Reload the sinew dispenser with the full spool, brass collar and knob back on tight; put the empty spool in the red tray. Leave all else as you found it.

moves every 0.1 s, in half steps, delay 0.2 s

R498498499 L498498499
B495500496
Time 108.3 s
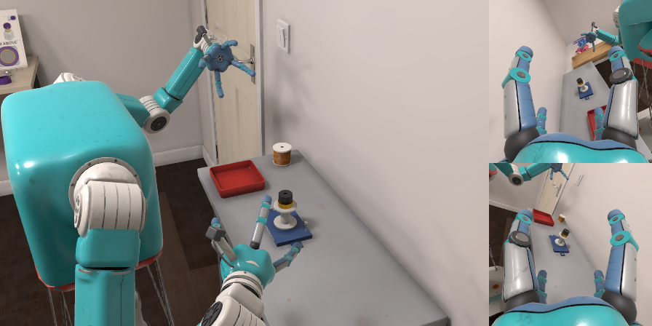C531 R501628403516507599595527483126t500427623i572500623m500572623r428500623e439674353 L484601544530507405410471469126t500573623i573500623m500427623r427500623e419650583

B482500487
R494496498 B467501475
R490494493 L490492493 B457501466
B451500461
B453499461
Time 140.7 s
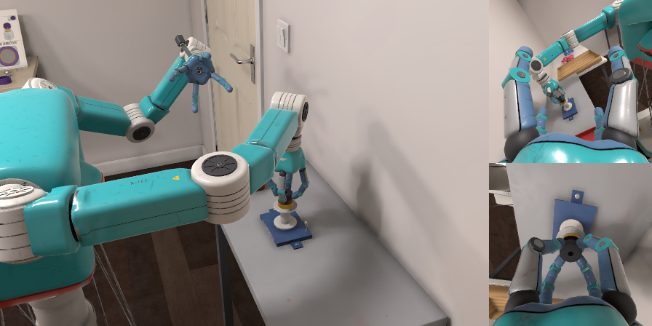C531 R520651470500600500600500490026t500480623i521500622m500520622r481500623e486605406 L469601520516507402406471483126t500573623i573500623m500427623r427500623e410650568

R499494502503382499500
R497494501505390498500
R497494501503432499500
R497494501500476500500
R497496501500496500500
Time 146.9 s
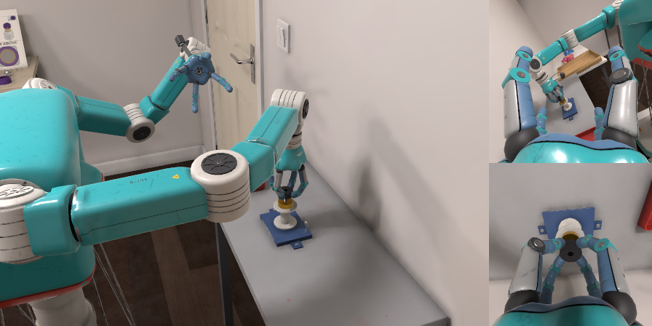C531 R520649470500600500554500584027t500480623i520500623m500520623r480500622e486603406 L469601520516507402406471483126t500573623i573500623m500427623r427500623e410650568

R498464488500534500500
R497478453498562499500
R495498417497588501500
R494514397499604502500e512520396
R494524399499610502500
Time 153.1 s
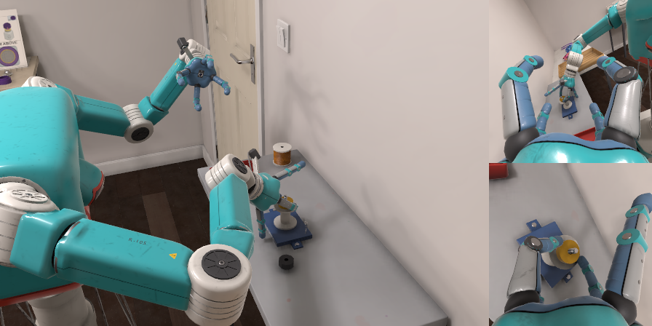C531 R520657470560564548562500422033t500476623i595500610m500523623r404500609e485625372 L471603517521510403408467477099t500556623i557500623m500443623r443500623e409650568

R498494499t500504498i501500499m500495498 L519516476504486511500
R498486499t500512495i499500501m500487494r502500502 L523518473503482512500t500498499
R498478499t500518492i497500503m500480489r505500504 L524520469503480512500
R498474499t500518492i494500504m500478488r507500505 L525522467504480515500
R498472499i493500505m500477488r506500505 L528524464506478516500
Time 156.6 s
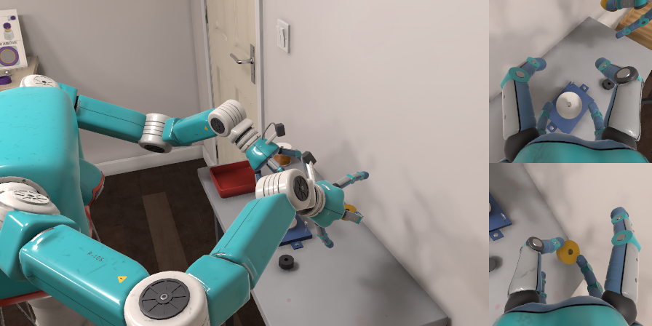C531 R546636430564557551562500422029t500479623i576500622m500521622r424500622e474609341 L521645469567562459500444417094t500554623i553500623m500447623r447500623e434642533

L488538512
L492546508
L496546500
L498544499
L498530499
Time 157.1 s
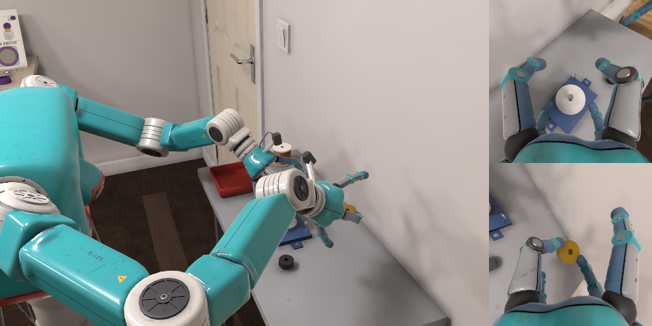C531 R546636430564557551562500422029t500479623i576500622m500521622r424500622e474609341 L520654471567562459500444417094t500554623i553500623m500447623r447500623e430648535

L498510499
hold
hold
Lm500510500r510500500
Lm500506502r506500502
hold
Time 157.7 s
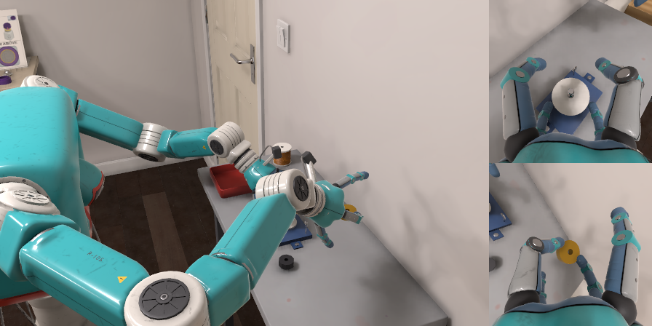C531 R546636430564557551562500422029t500479623i576500622m500521622r424500622e474609341 L520660471567562459500444417094t500554623i553500623m500447623r447500623e429650535

Lm500504502r504500502
Lm500506501r506500501
Lm500507501r507500501
Lm500507501r507500501
Lm500507501r507500501
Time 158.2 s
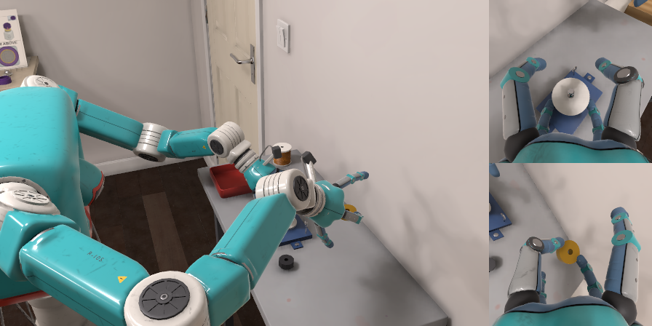C531 R546636430564557551562500422029t500479623i576500622m500521622r424500622e474609341 L520660471567562459500444417086t500554623i553500623m500455625r455500625e429650534

Lm500507500r507500500
Lm500508500r508500500
Lm500508500r508500500
Lm500507500r507500500
Lm500508499r508500499
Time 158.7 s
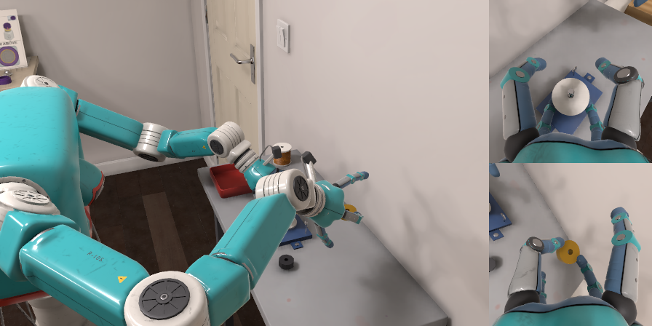C531 R546636430564557551562500422029t500479623i576500622m500521622r424500622e474609341 L520660471567562459500444417075t500554623i553500623m500466626r466500626e429650534

L498498499m500508499r508500499
Lm500508499r508500499
L498500499m500507499r507500499
Lm500507499r507500499
Lm500507498r508500498
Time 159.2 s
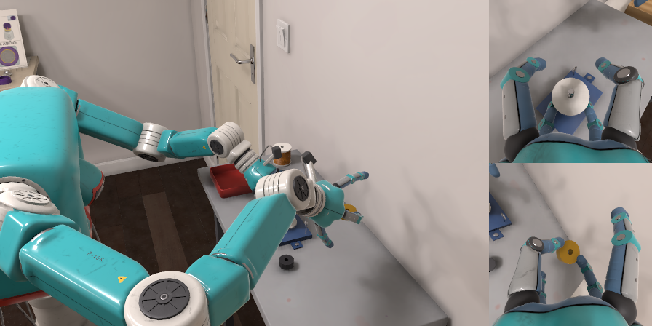C531 R546636430564557551562500422029t500479623i576500622m500521622r424500622e474609341 L520660471567562459500444417065t500554623i553500623m500476626r476500626e429650534

L498496499r507500498
hold
L498492499e500504496
Re500494500 L497474501e503498497
L495456502
L496434500
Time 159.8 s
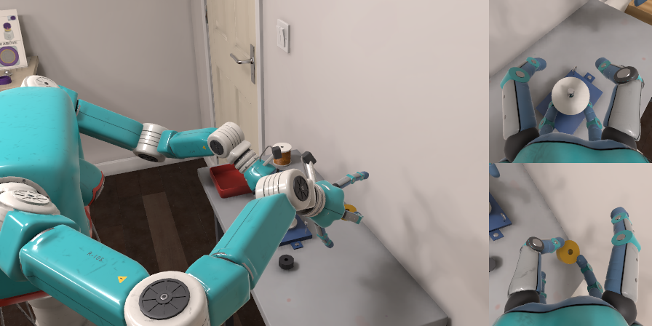C531 R546636430564557551562500422029t500479623i576500622m500521622r424500622e474609341 L520660471567562459500444417064t500554623i553500623m500477626r477500626e429650534

L498418499
L497410501500496500500
L493414512500492500500
L474448545500486500500e495492526
L456482581500480500500e471524551
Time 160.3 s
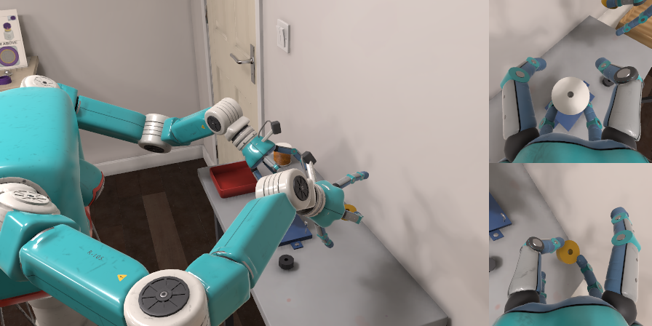C531 R546636430564557551562500422029t500479623i576500622m500521622r424500622e474609341 L519640471568561460502444417064t500554623i553500623m500477626r477500626e434639535

L450510600500476500500e457540564
L448522604500478500500e449544567
L447526603502480501500e441544566
L447528603502480501500
L450536596500480500500
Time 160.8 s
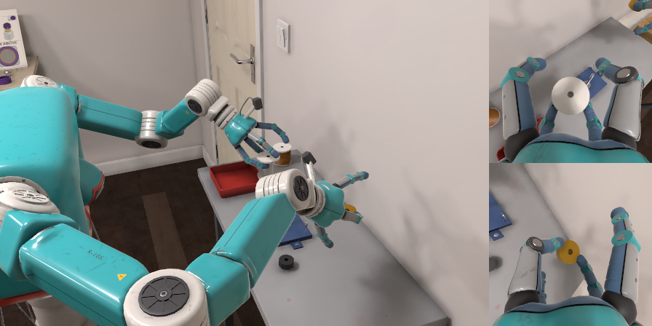C531 R546636430564557551562500422029t500479623i576500622m500521622r424500622e474609341 L507639496574562474517444419064t500554623i553500623m500477626r477500626e422649552

L454544587500482500500
L467540562
L480532537500498500500
L490518518
hold
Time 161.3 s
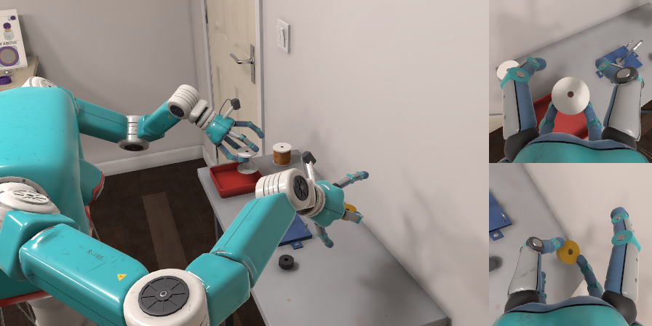C531 R546636430564557551562500422029t500479623i576500622m500521622r424500622e474609341 L496650518577562484528444422064t500554623i553500623m500477626r477500626e406657564

hold
L498498499
L497500501
L494516504
L493534506
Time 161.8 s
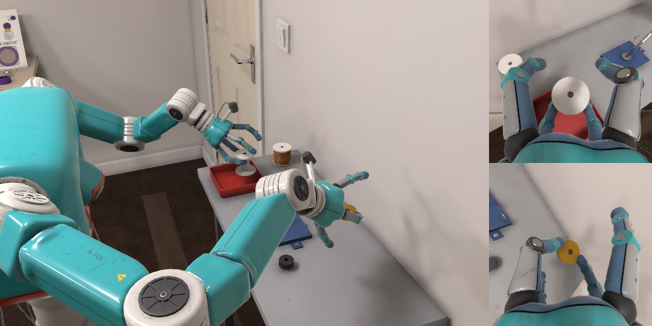C531 R546636430564557551562500422029t500479623i576500622m500521622r424500622e474609341 L495652520577562484528444422064t500554623i553500623m500477626r477500626e404658564

L492542508
L492538508
L494528504
L496516500
L498508499
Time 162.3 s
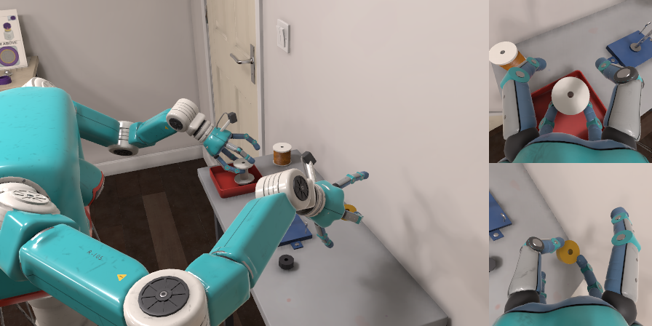C531 R546636430564557551562500422029t500479623i576500622m500521622r424500622e474609341 L494662522577562484529444422064t500554623i553500623m500477626r477500626e398662565

hold
hold
L498498499500498500500m500505499r505500499
Lm500502500r502500500
L498498499500498500500t500501500i501500500m500499500r499500500
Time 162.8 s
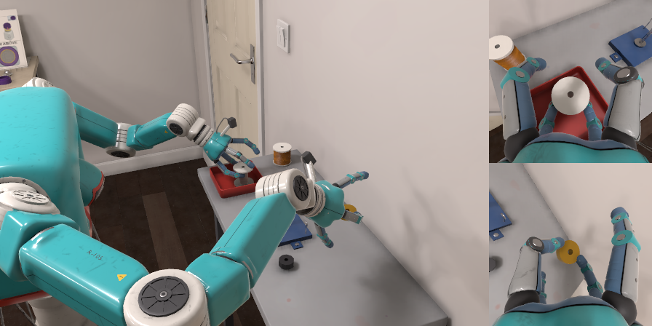C531 R546636430564557551562500422029t500479623i576500622m500521622r424500622e474609341 L494664522577562485529444422064t500554623i553500623m500477626r477500626e398663564

L498500499500496500500t500503500i503500500m500498500r498500500
Lt500504500i504500500m500496499r496500499
L498498499500498500500t500505500i505500500m500495499r495500499
L498494499t500510500i512500500m500481497r481500497
L498494499501498498500t500506500i509500500m500477498r477500498
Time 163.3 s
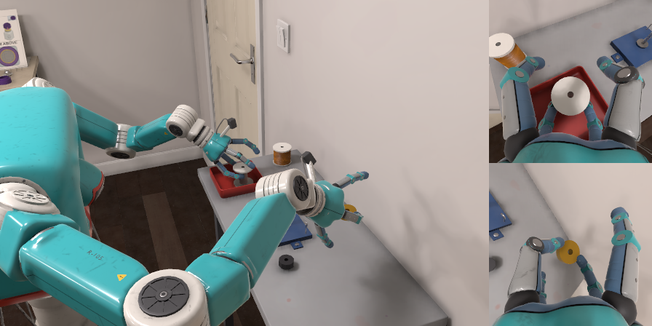C531 R546636430564557551562500422029t500479623i576500622m500521622r424500622e474609341 L494664522577562486531444423071t500558623i557500623m500474625r474500625e398663564

L491492500t500501500i504500500m500475498r475500498e495506496
L484490502500502500500t500495500i497500500e490504502
L481488505500504500500t500493500i494500499m500491499r491500499
L481488505500504500500t500493500i494500500
L481482503t500494500i494500500m500499500
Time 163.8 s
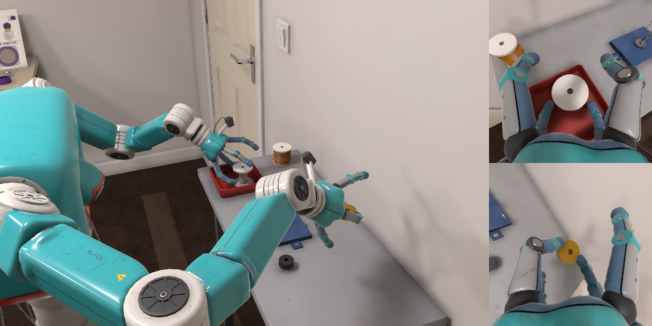C531 R546636430564557551562500422029t500479623i576500622m500521622r424500622e474608341 L492663522578561486530444423100t500561623i562500624m500448623r448500623e397664564

L483472504500502500500i495500500
L492446508
L505424513500496500500
L542438534499478502500
L580464556499460502500i499500500
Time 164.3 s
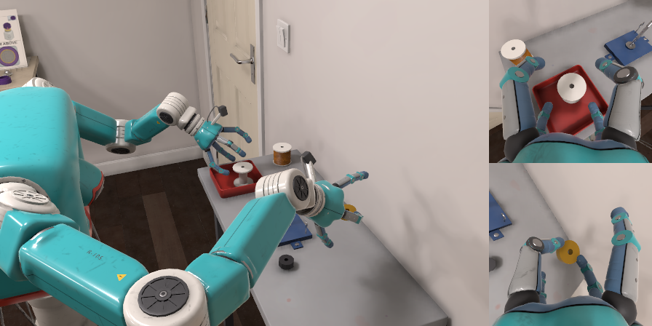C531 R546636430564557551562500422029t500479623i576500622m500521622r424500622e474609341 L488654524578561485529444422095t500554623i555500623m500446623r446500623e397661567

L597480568501454503500
L599488569501454503500e563446486
L595496567500456500500e558424503
L589502567501462498500e551416509
L568512555503476499500e534436506
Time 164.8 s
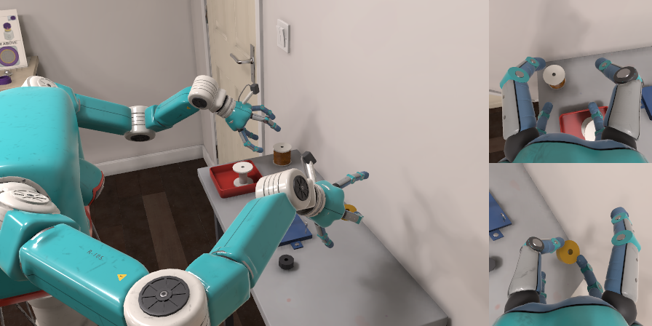C531 R546636430564557551562500422029t500479623i576500622m500521622r424500622e474608341 L514646542576563517559445441095t500554623i554500623m500446623r446500623e416644565

L542516540
L519510521
L504502506
hold
hold
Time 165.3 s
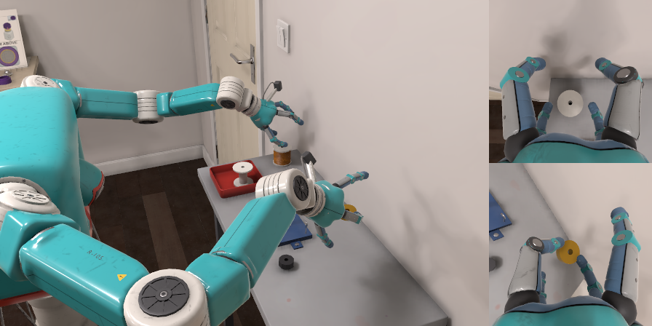C531 R546636430564557551562500422029t500479623i576500622m500521622r424500622e474609341 L525649552574563525565445447095t500554623i554500623m500446623r446500623e421636565

L499518502498500499500
L503538503
L502548501
L500548500
L498546499
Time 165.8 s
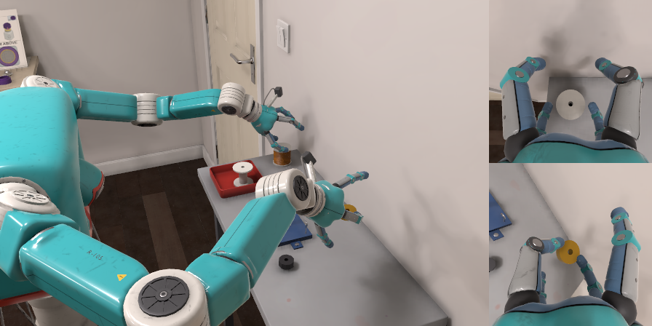C531 R546636430564557551562500422029t500479623i576500622m500521622r424500622e474609341 L526657552574563525565445448095t500554623i554500623m500446623r446500623e420639564

L496538498
L497522501
hold
L498498499
hold
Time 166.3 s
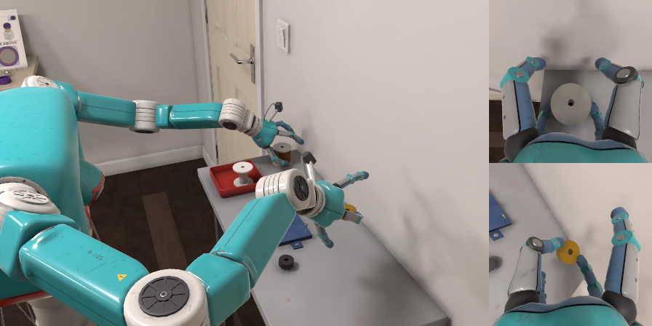C531 R546636430564557551562500422029t500479623i576500622m500521622r424500622e474609341 L526665553574563525565445447095t500554623i554500623m500446623r446500623e419643563

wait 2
Lm500510500r510500500
hold
Lm500510500r510500500
Lm500509500r509500500
Lm500508500r508500500
Lm500508500r507500500
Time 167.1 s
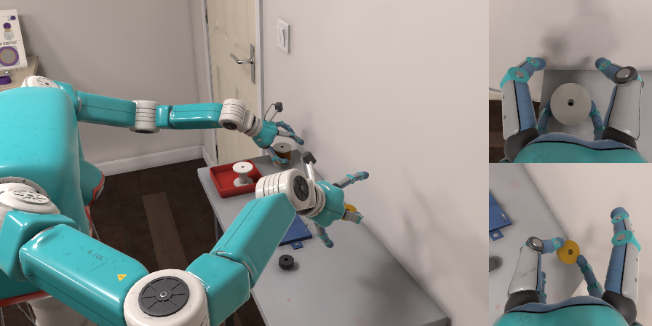C531 R546636430564557551562500422029t500479623i576500622m500521622r424500622e474609341 L526665553574563525565445447084t500554623i554500623m500456623r456500623e419643563

Lm500508500r508500500
Lm500509499r508500499
Lm500508499
Lr508500499
hold
hold
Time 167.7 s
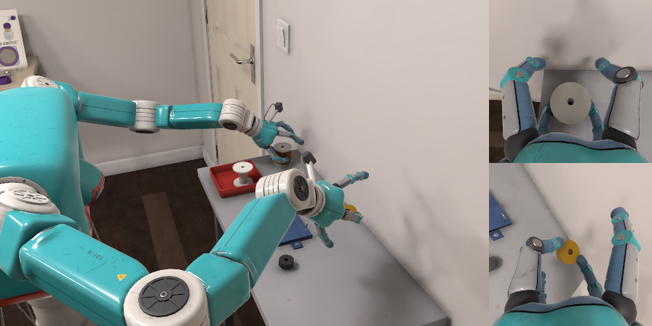C531 R546636430564557551562500422029t500479623i576500622m500521622r424500622e474609341 L526665553574563525565445447081t500554623i554500623m500459624r459500623e419643563

hold
L496492498
L496476498
L494456498
L486432496
L478410490500502500500
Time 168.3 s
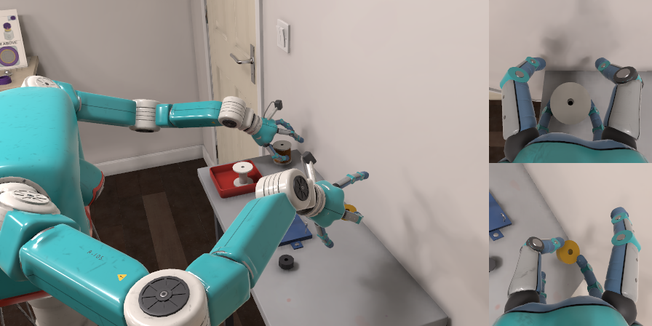C531 R546636430564557551562500422029t500479623i576500622m500521622r424500622e474609341 L525661552574563525565445447081t500554623i554500623m500459624r459500623e419641564

L474402469500508500500
L476406446500518500500
L482440416500536500500
L490472393500550500500
L494490382500554500500e513506480
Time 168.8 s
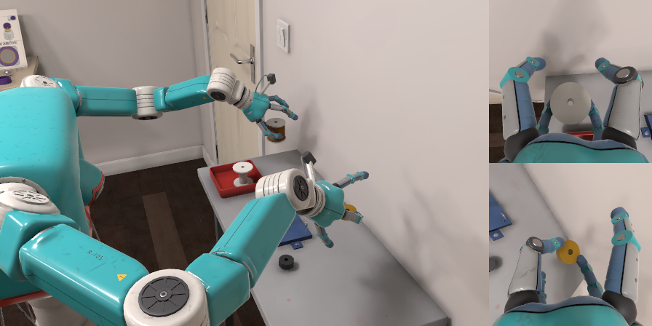C531 R546636430564557551562500422029t500479623i576500622m500521622r424500622e474608341 L520639540577563513556445438081t500554623i554500623m500459624r459500623e421633568

L495492380500554500500
L495494380500554500500
L494494382498552499500
L494496384498548499500
L491496380500544500500
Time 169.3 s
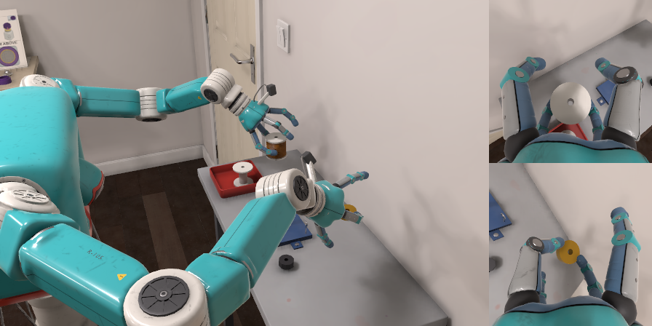C531 R546636430564557551562500422029t500479623i576500622m500521622r424500622e474608341 L519638507573563474519445419081t500554623i554500623m500459624r459500623e426632561

L489498384500528500500
L488500392
L489498415
L491498441e515506461
L493498471
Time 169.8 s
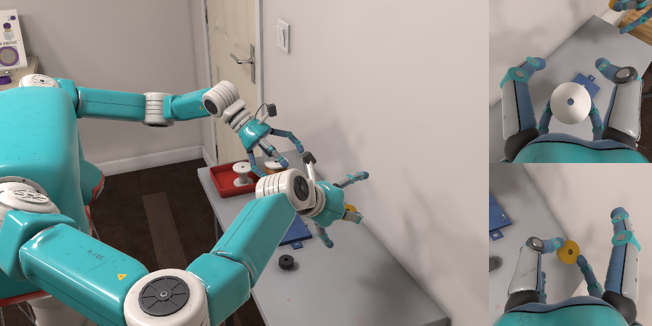C531 R546636430564557551562500422029t500479623i576500622m500521622r424500622e474608341 L516639477566563459501445417081t500554623i554500623m500459624r459500623e434631547

hold
hold
hold
L517500490499500502500
L533504479501500503500
L528506480501500503500
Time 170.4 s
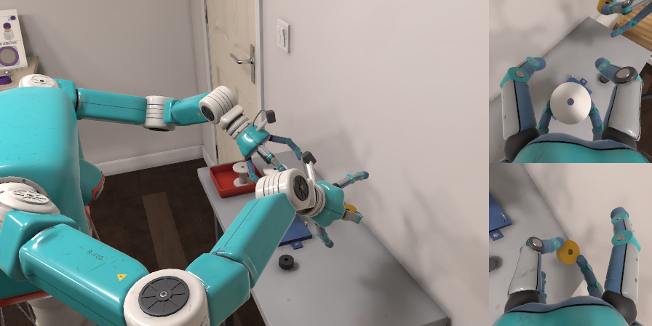C531 R546636430564557551562500422029t500479623i576500622m500521622r424500622e474608341 L516639473566563459501445417081t500554623i554500623m500459624r459500623e435631543

L514508488
L503510497
L498510499
hold
L498500499
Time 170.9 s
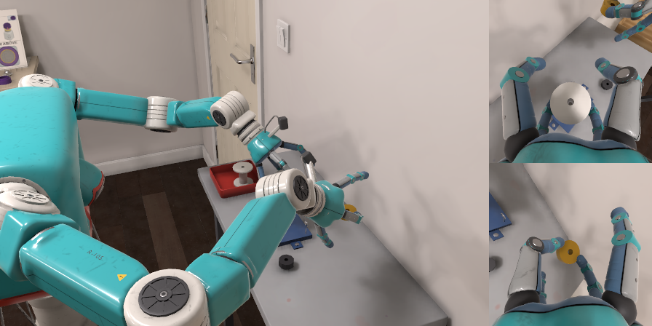C531 R546636430564557551562500422029t500479623i576500622m500521622r424500622e474608341 L522642470565564459502445416081t500554623i554500623m500459624r459500623e437631538

hold
hold
L497518501
L496540500
L496552498
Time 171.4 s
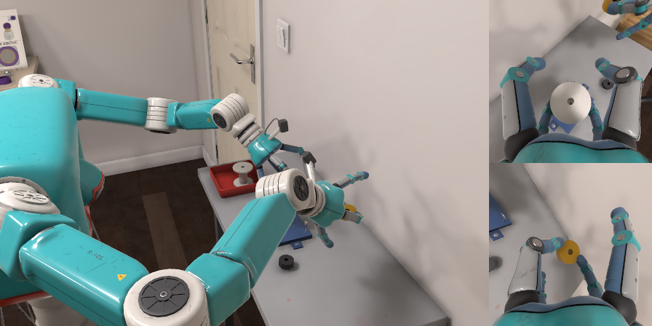C531 R546636430564557551562500422029t500479623i576500622m500521622r424500622e474608341 L522643470565564459502445417081t500554623i554500623m500459624r459500623e437632539

L498554499
L498550499
L496542498
L496530498
L498518499
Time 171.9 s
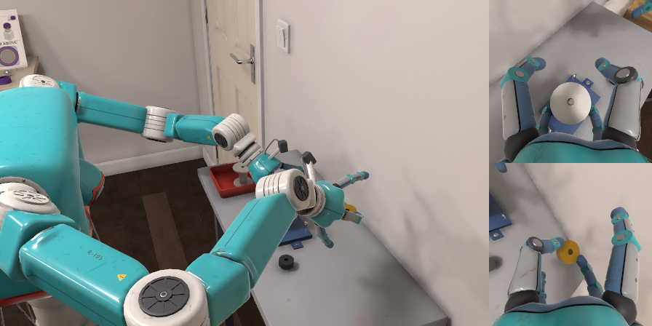C531 R546636430564557551562500422029t500479623i576500622m500521622r424500622e474608341 L522658470565564460502445416081t500554623i554500623m500459624r459500623e434639538

L497508501
hold
hold
L500500500
hold
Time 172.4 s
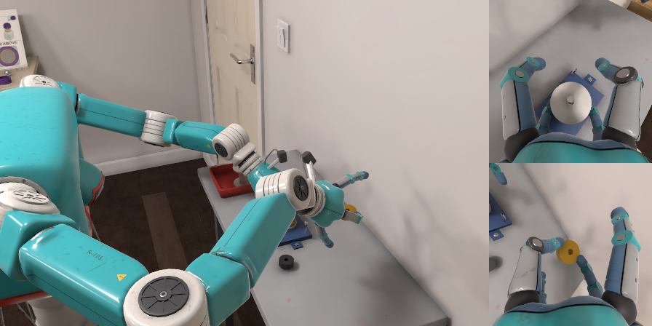C531 R546636430564557551562500422029t500479623i576500622m500521622r424500622e474608341 L522662470565564459502445417081t500554623i554500623m500460623r459500623e433641538

Lm500505499r506500499
R497498501 Lm500502500r502500500
R497498503 Lt500501500i501500500m500499500r499500500
R494498504 L500502500t500503500i503500500m500498500r498500500
R494496504 Lt500504500i504500500m500496500r497500500
R493496506 Lt500505500i505500500m500495500r496500500
R491498507 Lt500510500i512500500m500478500r480500500
R488498508499500502500 L496494498t500516500i515500500m500473500r473500500
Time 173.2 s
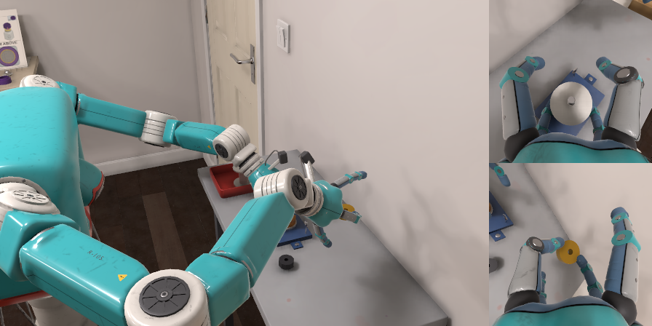C531 R546636431564557551562500422029t500479623i576500622m500521622r424500622e474609342 L522663470565564460502445416087t500557623i557500623m500457623r456500623e433641538

R486498512 L496492498m500475499r475500499
R485498515 L497482501
R484500517498500499500 L499470502i502500500r495500499
R480500520497500501500 L495454502t500499500
R474500524 L486440507t500499500
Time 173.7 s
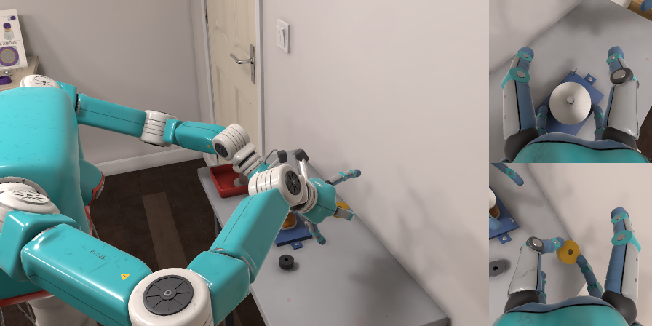C531 R543636435564558551562500422029t500479623i576500622m500521622r424500622e475610343 L522661470565564459502445417126t500573623i572500623m500428623r428500623e434639538

R473500527499500502500 L468424514
R470500529499500502500 L451412522499500497500e494482539
R467502531 L437414529e486488548
R466502533497500501500 L426422535497500497500
R467502536 L423424536498500495500
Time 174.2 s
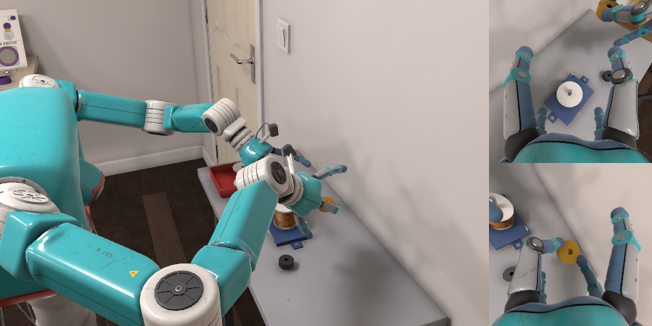C531 R536638442563560550562500422029t500479623i576500622m500521622r424500622e478612348 L514642474566563459501445417126t500572623i573500623m500428623r427500623e433634547

R464504539498500504500 L422424538
R461504540498500504500 L421422538499500497500
R460502542 L421422536497500497500
R460504542497500501500 L425426533497500497500
R459506543497500503500 L432432532499500497500
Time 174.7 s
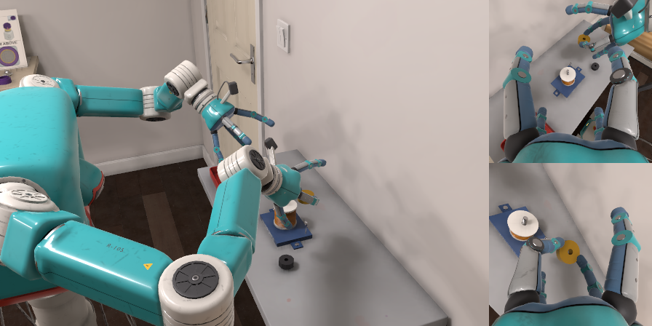C531 R526639453562562549562500422029t500479623i576500622m500521622r424500622e482614356 L492621484568560458500443418126t500572623i573500623m500428623r427500623e427628561

R462508547498500504500 L446448524499502497500
R469512546498500504500 L462464516
R485520539 L482480507
R502524531
R510522522
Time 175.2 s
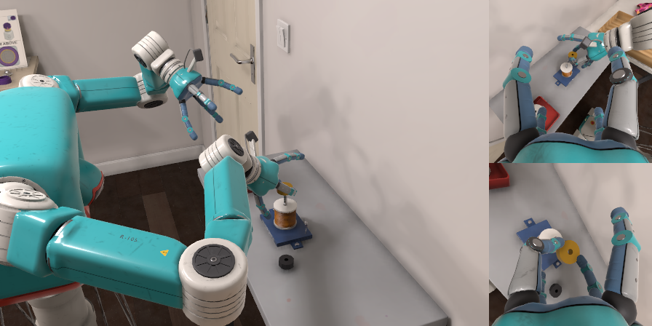C531 R517643465560564548562500422029t500479623i576500622m500521622r424500622e485618369 L478607491570558457498442418126t500572623i573500623m500428623r427500623e424622568

R510516513
R505506504
R500500500
hold
hold
